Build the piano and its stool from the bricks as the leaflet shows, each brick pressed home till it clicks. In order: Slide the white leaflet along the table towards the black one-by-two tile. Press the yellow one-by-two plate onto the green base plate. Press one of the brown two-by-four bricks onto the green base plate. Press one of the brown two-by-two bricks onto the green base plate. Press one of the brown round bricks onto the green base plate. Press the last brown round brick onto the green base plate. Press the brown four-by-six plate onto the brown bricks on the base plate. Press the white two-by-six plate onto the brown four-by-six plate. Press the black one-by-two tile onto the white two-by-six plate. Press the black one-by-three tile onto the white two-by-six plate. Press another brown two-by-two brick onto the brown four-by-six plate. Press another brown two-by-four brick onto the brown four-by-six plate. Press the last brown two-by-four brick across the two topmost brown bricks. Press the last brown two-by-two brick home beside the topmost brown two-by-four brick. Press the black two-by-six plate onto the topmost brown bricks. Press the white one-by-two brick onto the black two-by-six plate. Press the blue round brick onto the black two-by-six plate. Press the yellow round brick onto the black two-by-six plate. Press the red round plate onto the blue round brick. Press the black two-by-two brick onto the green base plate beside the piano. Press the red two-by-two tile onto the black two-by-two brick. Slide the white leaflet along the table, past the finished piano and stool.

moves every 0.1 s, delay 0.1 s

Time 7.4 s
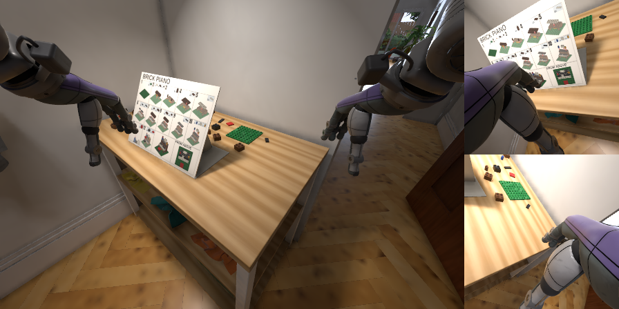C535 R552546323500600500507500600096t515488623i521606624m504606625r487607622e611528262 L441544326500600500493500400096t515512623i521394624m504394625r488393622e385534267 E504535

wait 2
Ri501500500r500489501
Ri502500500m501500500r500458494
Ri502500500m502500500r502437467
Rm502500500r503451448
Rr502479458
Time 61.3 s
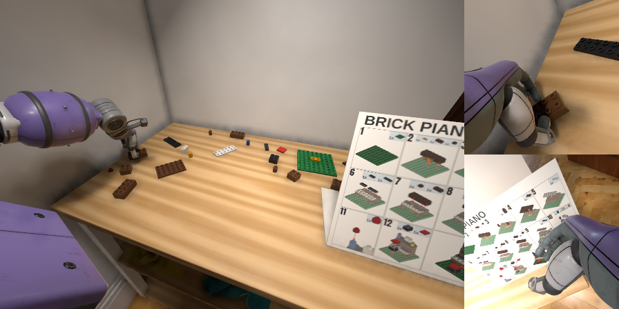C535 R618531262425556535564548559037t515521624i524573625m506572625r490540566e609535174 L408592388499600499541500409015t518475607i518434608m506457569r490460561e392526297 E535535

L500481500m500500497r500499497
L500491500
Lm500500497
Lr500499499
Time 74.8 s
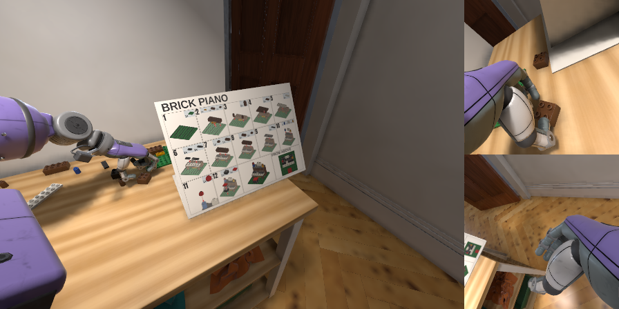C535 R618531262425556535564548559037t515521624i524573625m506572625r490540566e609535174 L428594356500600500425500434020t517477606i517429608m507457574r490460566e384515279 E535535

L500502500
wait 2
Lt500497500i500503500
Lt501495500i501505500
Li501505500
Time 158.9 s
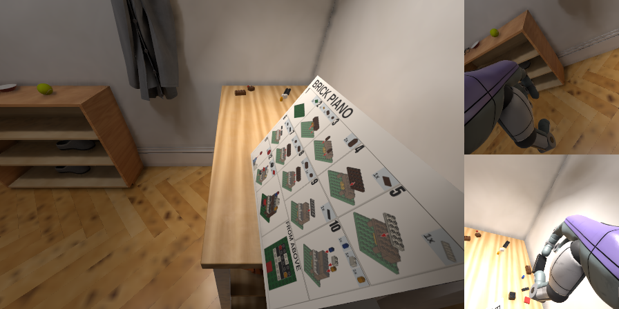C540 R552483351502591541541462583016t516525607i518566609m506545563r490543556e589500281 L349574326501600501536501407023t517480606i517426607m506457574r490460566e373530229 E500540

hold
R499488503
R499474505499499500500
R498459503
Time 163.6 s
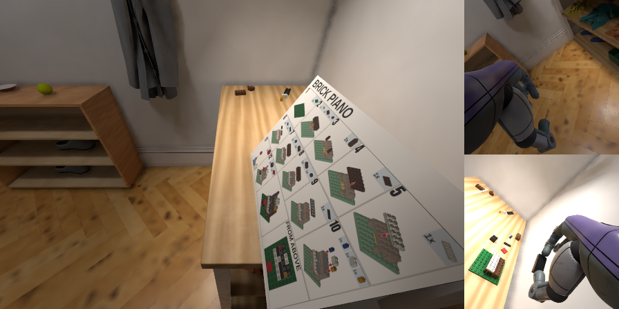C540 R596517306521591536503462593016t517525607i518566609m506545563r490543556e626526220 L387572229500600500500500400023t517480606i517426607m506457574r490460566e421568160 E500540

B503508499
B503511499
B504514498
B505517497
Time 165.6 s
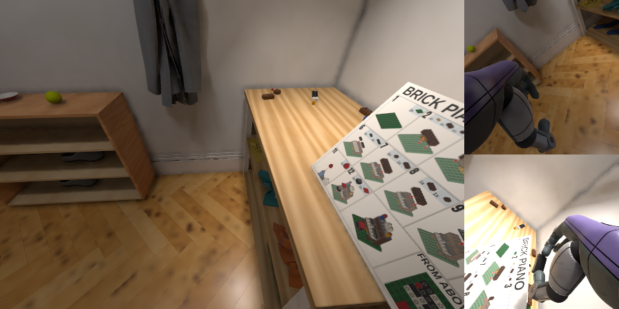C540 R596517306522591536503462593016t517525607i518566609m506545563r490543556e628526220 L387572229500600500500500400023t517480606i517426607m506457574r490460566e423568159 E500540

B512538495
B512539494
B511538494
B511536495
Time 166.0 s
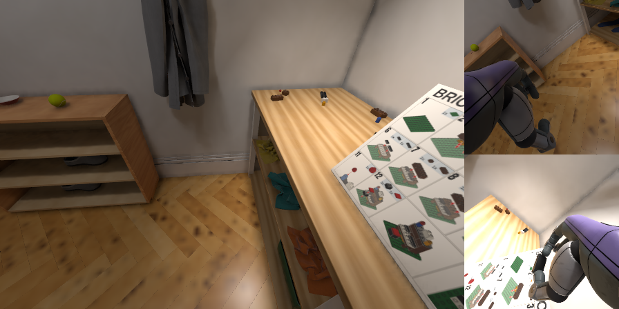C540 R596517306522591536503462593016t517525607i518566609m506545563r490543556e628526219 L387572229500600500500500400023t517480606i517426607m506457574r490460566e423568159 E500540

B511536495
B511534495
B510533495
B509531495
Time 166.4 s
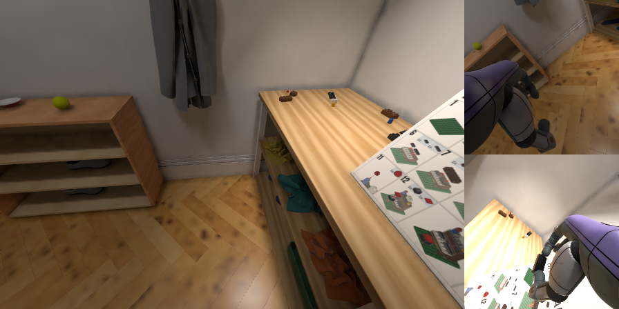C540 R596517306522591536503462593016t517525607i518566609m506545563r490543556e628526219 L387572229500600500500500400023t517480606i517426607m506457574r490460566e423568159 E500540

B509530495
B509528496
B508525496
R500500500 B507522497
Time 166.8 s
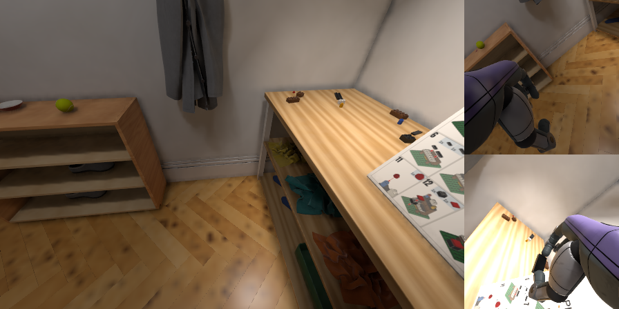C540 R596517306522591536503462593016t517525607i518566609m506545563r490543556e627526219 L387572229500600500500500400023t517480606i517426607m506457574r490460566e423568159 E500540

B506521497
B505518497
B505516498
B504513498
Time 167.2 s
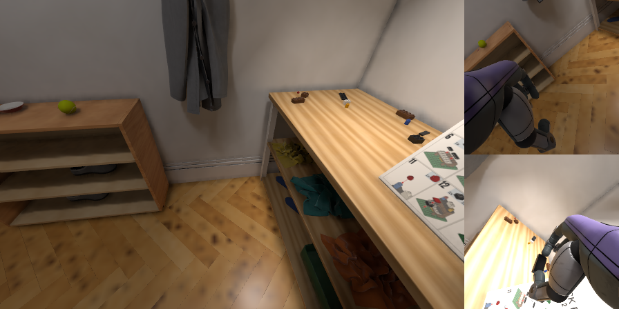C540 R596517306522591536503462593016t517525607i518566609m506545563r490543556e627526220 L387572229500600500500500400023t517480606i517426607m506457574r490460566e422568160 E500540

B503510498
B502507499
hold
B501502500
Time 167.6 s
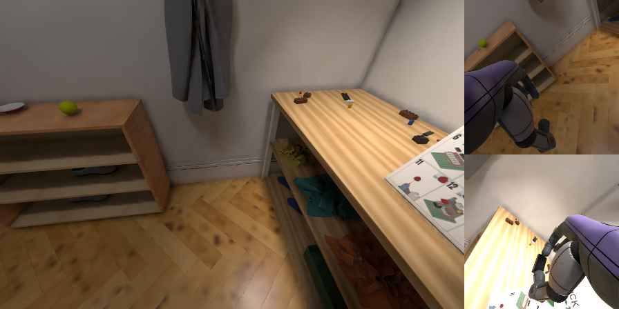C540 R596517306522591536503462593016t517525607i518566609m506545563r490543556e626526220 L387572229500600500500500400023t517480606i517426607m506457574r490460566e421568160 E500540

Rt502507497 B504501498
B511502496
B519503494
B527505492
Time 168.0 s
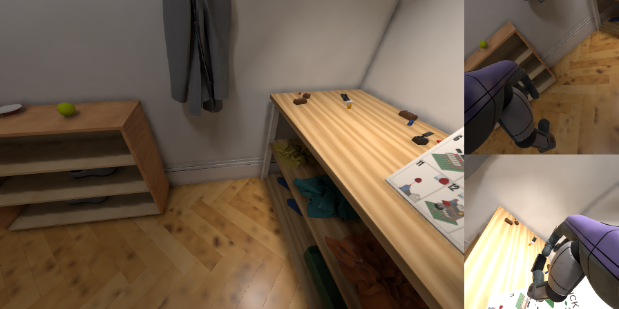C540 R596517307522591537503462592016t519525607i518566609m506545563r490543556e626526220 L387572229500600500500500400023t517480606i517426607m506457574r490460566e421568159 E500540

B534506490
B540507487
B545508485
B551509483
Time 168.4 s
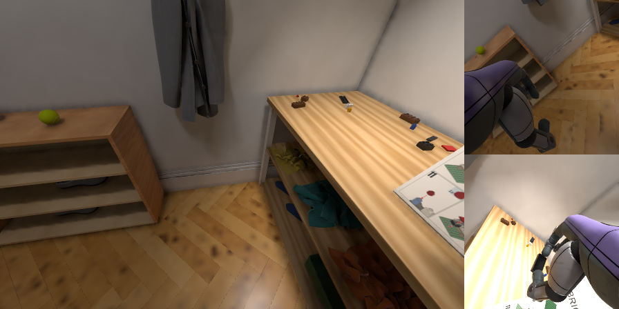C540 R596517306522591536503462593016t519525607i518566609m506545563r490543556e626526218 L387572229500600500500500400023t517480606i517426607m506457574r490460566e422568157 E500540

B556510482
B560510481
Rt499507497i501491496 B563511480
B567511479
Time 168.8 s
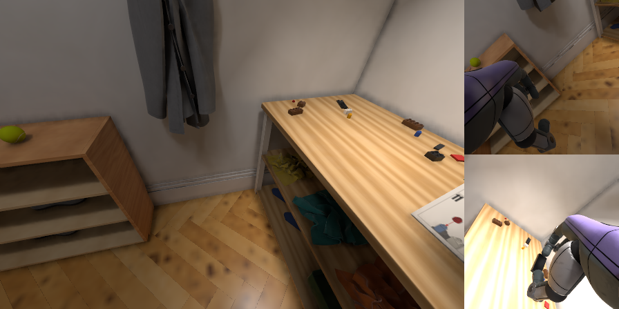C540 R596517307522591537503462592016t519525607i518566609m506545563r490543556e626526218 L387572229500600500500500400023t517480606i517426607m506457574r490460566e422568156 E500540

B568511478
B568511478
B570512477
B569512478
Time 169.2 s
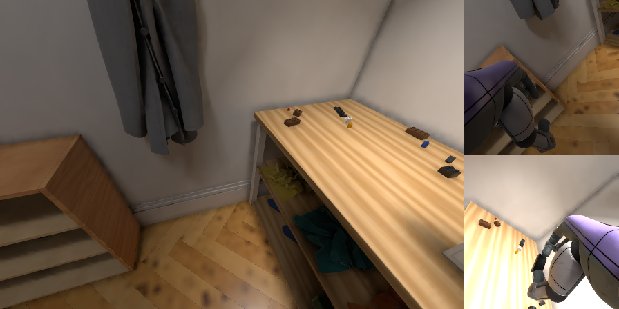C540 R596517306522591536503462593016t518525607i518566609m506545563r490543556e626526217 L387572229500600500500500400023t517480606i517426607m506457574r490460566e422568156 E500540

B570512478
B567511478
B564510479
B560510481
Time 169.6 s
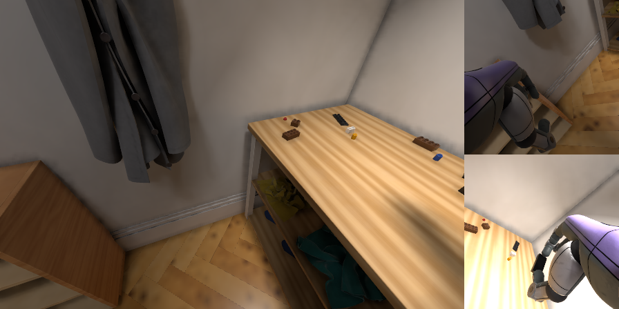C540 R596517306522591536503462593016t518525607i518566609m506545563r490543556e626526217 L387572229500600500500500400023t517480606i517426607m506457574r490460566e422568156 E500540

B555509483
B552509483
B545508485
B538507488
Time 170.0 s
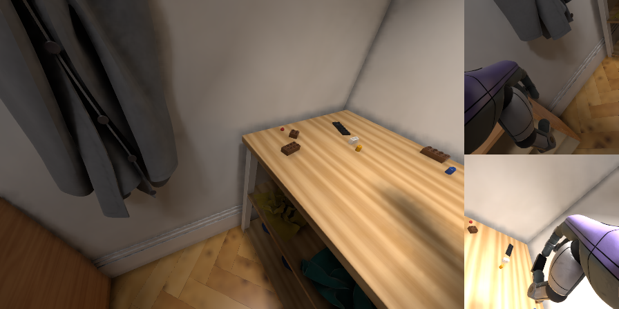C540 R596517306522591536503462593016t518525607i518566609m506545563r490543556e626526218 L387572229500600500500500400023t517480606i517426607m506457574r490460566e422568157 E500540

B532506490
B526504492
B519503493
B511502496
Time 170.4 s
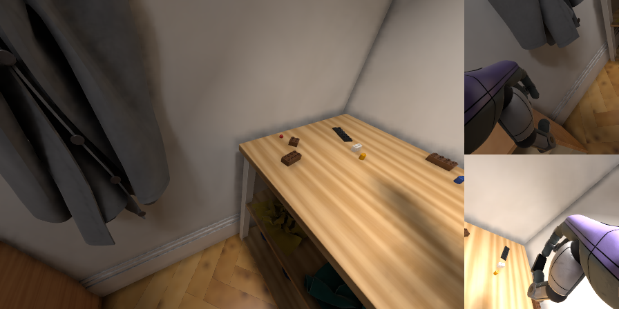C540 R596517306522591536503462593016t518525607i518566609m506545563r490543556e626526219 L387572229500600500500500400023t517480606i517426607m506457574r490460566e421568158 E500540

Rt498507497 B505501499
hold
hold
hold
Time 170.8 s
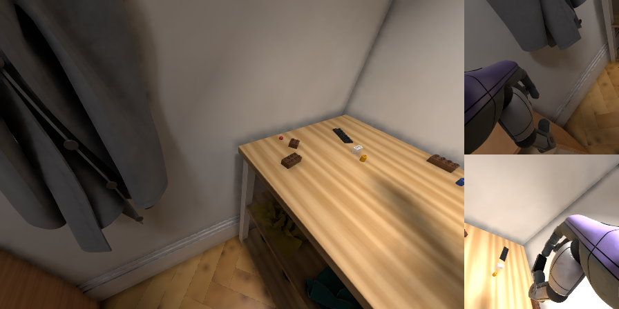C540 R596517306522591536503462593016t517525608i518566609m506545563r490543556e626526220 L387572229500600500500500400023t517480606i517426607m506457574r490460566e421568160 E500540

hold
hold
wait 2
Re499496495
hold
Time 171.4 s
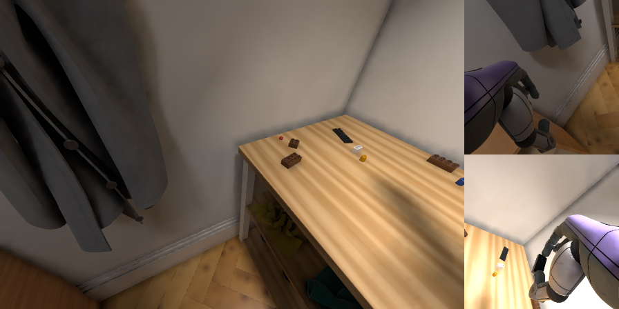C540 R596517307522591536503462593016t517525608i518566609m506545563r490543556e626526220 L387572229500600500500500400023t517480606i517426607m506457574r490460566e421568160 E500540

Re499493493 Le500500499
Re499493492
Re499492491
Re498489489
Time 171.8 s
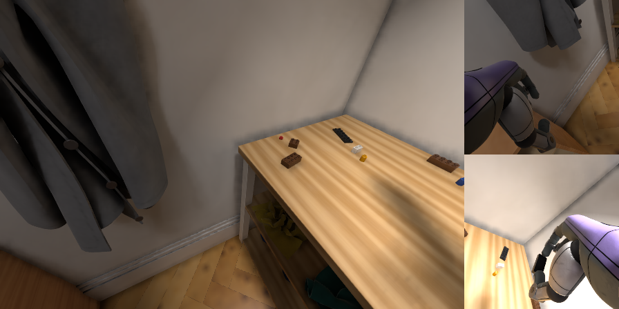C540 R596517306522591536503462593016t517525608i518566609m506545563r490543556e625523217 L387572229500600500500500400023t517480606i517426607m506457574r490460566e421568160 E500540

Re497486487
Re496483484
Re494479482
Re491475480
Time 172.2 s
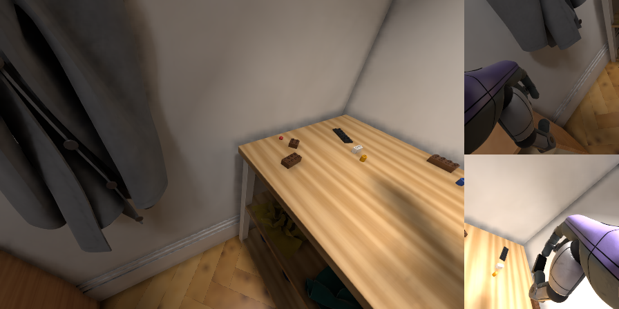C540 R596517307522591536503462593016t517525608i518566609m506545563r490543556e624517212 L387572229500600500500500400023t517480606i517426607m506457574r490460566e421568160 E500540

Re489472479
R501494500500502501500e489473486
R503481502499505501500e491475502
R512474500497509501500e492478505
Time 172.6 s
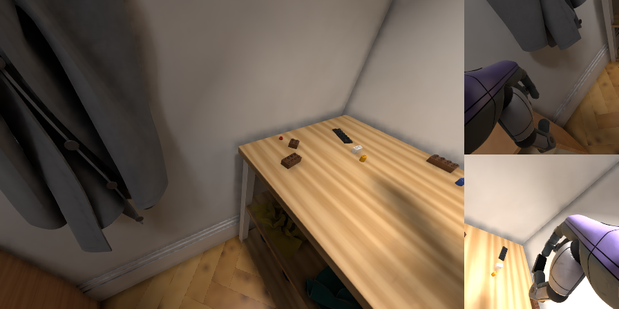C540 R597515307522591535505463593016t517525608i518566609m506545563r490543556e620506204 L387572229500600500500500400023t517480606i517426607m506457574r490460566e421568160 E500540

R528476493497514501500e493484497
R542483486498518502500
R550490482498520502500
R552497482498522502500
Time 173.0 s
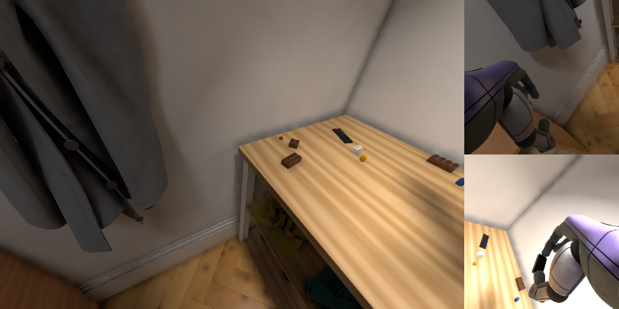C540 R611506302527593526527467590016t517525608i518566609m506545563r490543556e617499204 L387572229500600500500500400023t517480606i517426607m506457574r490460566e421568160 E500540

R552500483498524503500
R552500483498526503500
R554500482497528503500
R552500483498528503500
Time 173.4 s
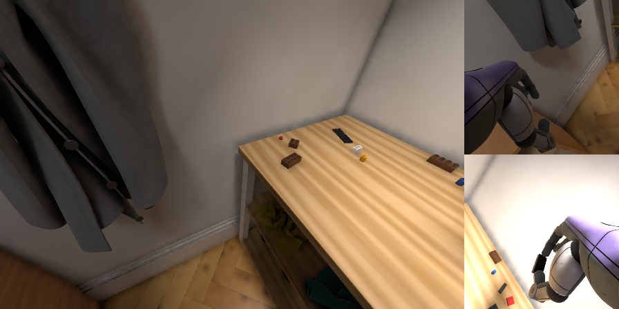C540 R633506294529595513559472575016t517525608i518566609m506545563r490543556e614495200 L387572229500600500500500400023t517480606i517426607m506457574r490460566e421568160 E500540

R553500483499529504500
R552501483499529504500
R551500483500529504500
R549501484500528504500
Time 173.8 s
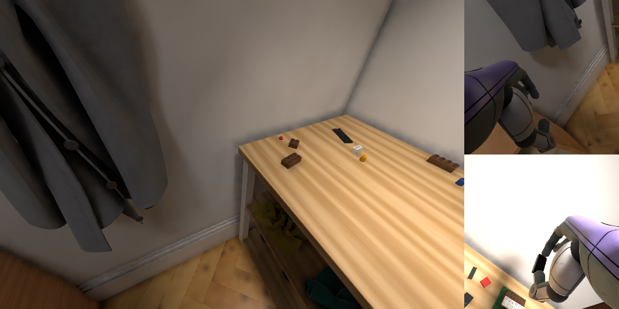C540 R656506286524597499588479543016t517525608i518566609m506545563r490543556e611489204 L387572229500600500500500400023t517480606i517426607m506457574r490460566e421568160 E500540

R549505484501528503500
R547512485501529503500
R543523485501529503500
R536534488502529503500e510513529
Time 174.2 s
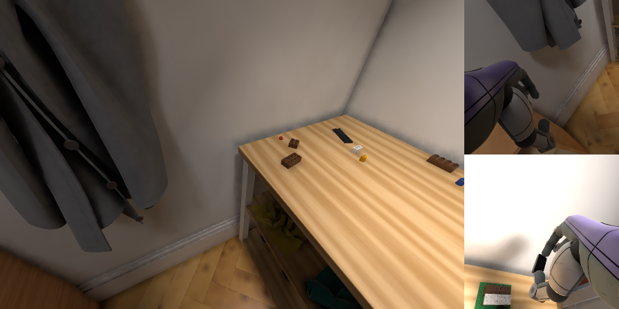C540 R676509279515598492599485502016t517525608i518566609m506545563r490543556e611486215 L387572229500600500500500400023t517480606i517426607m506457574r490460566e421568160 E500540

R525544492503528503500e510515527
R516553495503529503500e508515526
R507555498503528502500
R503557499504527502500
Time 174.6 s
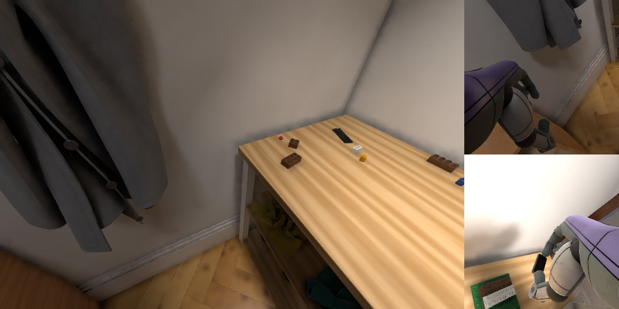C540 R686529275507599491591490460016t517525608i518566609m506545563r490543556e615491227 L387572229500600500500500400023t517480606i517426607m506457574r490460566e421568160 E500540

R501556500504526502500
R501556500504524501500
R500556499503522501500
R500556499503521501500
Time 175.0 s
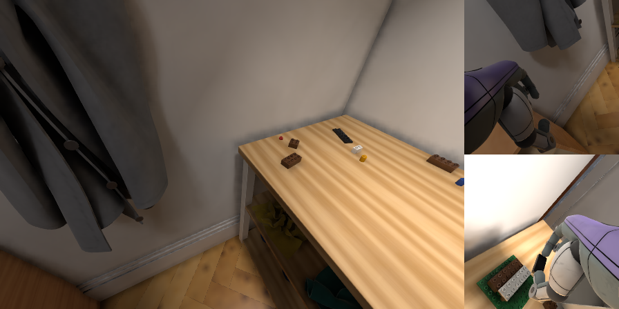C540 R686553275502600495570495429016t517525608i518566609m506545563r490543556e619501236 L387572229500600500500500400023t517480606i517426607m506457574r490460566e421568160 E500540

R501554500503519500500
R501549500503515500500
R500541500502510500500
R500532499501506500500
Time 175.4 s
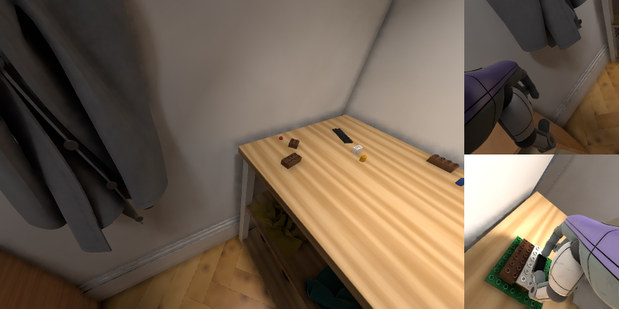C540 R686576275500600499549499413016t517525608i518566609m506545563r490543556e620512245 L387572229500600500500500400023t517480606i517426607m506457574r490460566e421568160 E500540

R500524500
R500516500
R500507500t501507497
R500502500
